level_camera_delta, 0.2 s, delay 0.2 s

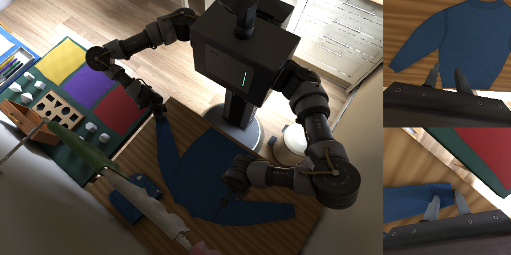R -259 1155 530, 0 100 -1, -22 1 97, 36. L 92 985 123, 0 100 0, -67 0 74, 35. Base. Camera 1949, -7 93 37, 100 8 0

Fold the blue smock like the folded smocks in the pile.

R500505500501500499497 L499500499500500500500 B500500500
